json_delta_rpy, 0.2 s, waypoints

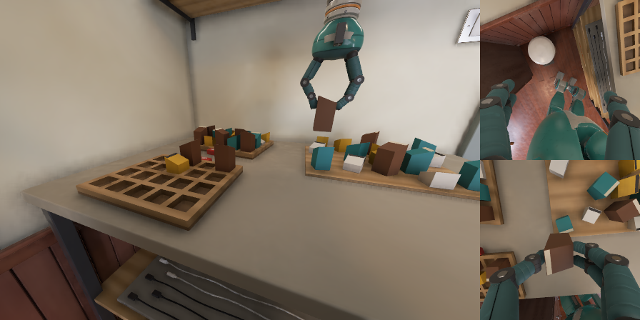R 447 -388 977, 0 0 -100, -75 -66 0, 33, tips 0 -25 145, 12 25 147, -12 25 146. L 300 220 1074, 1 0 -100, 38 -93 0, 126, tips 0 75 145, 12 -74 147, -12 -74 147. Base. Head -26 20. Camera 183 -41 978, 85 -41 -34, -44 -90 0

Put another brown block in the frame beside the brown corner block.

{"right": {"position": {"x": 13.0, "y": 63.7, "z": 0.0}, "rotation": {"roll": 0.3, "pitch": 0.1, "yaw": 0.1}, "grip": 0.15, "thumb": {"thumb_x": 0.0, "thumb_y": 10.5, "thumb_z": -2.9}, "index": {"index_x": 0.0, "index_y": -8.6, "index_z": -1.9}, "middle": {"middle_x": 0.0, "middle_y": -7.7, "middle_z": -1.9}}, "left": {"position": {"x": 0.0, "y": 0.2, "z": -0.4}}, "base": {"forward": -0.2, "left": -0.1, "turn_left": 0.0}}
